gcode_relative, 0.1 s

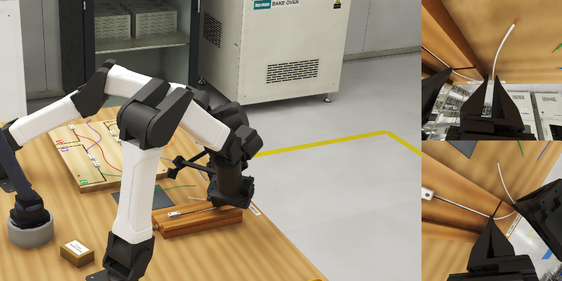R 402 -156 32, 35 25 -90, 76 49 43, 0. L 462 -112 20, 37 -31 -88, 63 78 -1, 14. Camera -512 -1275 914, 56 70 -44, 80 -60 5

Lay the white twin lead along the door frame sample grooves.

T2 G91 G1 X0.4 Y0.4 Z-3.2 A0.1 B-0.1 C0.1 S14.0
